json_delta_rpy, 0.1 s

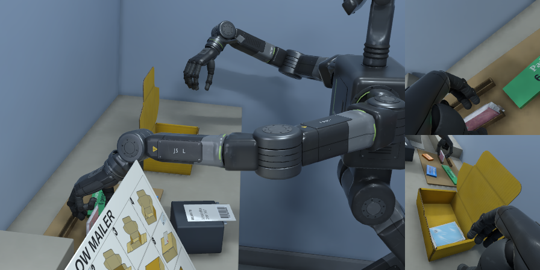R 492 -317 1023, -1 24 -97, 66 73 17, 39, tips 15 20 125, 21 74 125, 4 74 125, -12 75 121, -28 77 109. L 685 341 876, -1 -2 -100, -100 1 1, 36, tips 15 -22 124, 24 -72 126, 6 -73 125, -10 -40 66, -21 -39 59. Base. Camera 404 1346 1502, 4 -93 -37, -99 -7 8

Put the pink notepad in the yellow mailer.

{"left": {"position": {"x": -0.3, "y": 0.2, "z": -1.3}}}
